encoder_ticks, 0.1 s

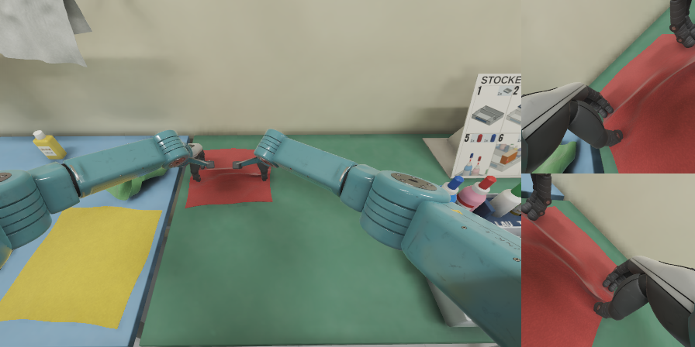R joints 67 -2 -79 42 30 -53 58, 634 -11 15, 0 0 -100, 100 2 0, 34, tips 15 23 124, 21 72 126, 4 73 125. L joints 70 27 -87 65 39 -48 59, 633 191 15, 1 0 -100, -100 -3 -1, 37, tips 15 -21 124, 21 -72 125, 4 -74 125. Torso joints 343. Base. Head 0 49. Camera 133 0 576, 66 0 -75, 0 -100 0
2814,2022,1149,2530,2393,1446,2706,34,15,23,124,21,72,126,4,73,125,2842,2356,1057,2790,2494,1504,2720,37,15,-21,124,21,-72,125,4,-74,125,343,0,0,2048,2048,2603

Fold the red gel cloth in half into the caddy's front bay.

2812,2018,1148,2521,2393,1451,2704,21,16,32,122,21,65,124,4,69,124,2840,2355,1055,2787,2498,1504,2717,5,17,-45,118,21,-58,122,4,-66,123,343,0,0,2048,2046,2603
